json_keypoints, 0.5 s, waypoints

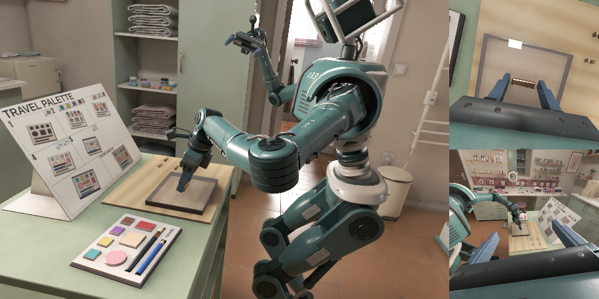R 391 -196 413, 15 96 -24, 95 -8 29, 110. L 442 260 44, 30 0 -95, 2 -100 0, 57. Base. Camera 191 988 460, 18 -91 -37, -97 -22 8
{"right": {"points": [372.6, -311.1, 441.7, 328.6, -190.8, 394.4, 452.7, -201.0, 431.9]}, "left": {"points": [406.0, 260.0, 158.7, 443.1, 222.1, 44.4, 441.4, 298.6, 44.1]}, "base": [0.0, 0.0, 0.000]}

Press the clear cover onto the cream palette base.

{"left": {"points": [405.9, 259.7, 157.8, 443.1, 230.7, 43.5, 441.3, 289.9, 43.3]}}
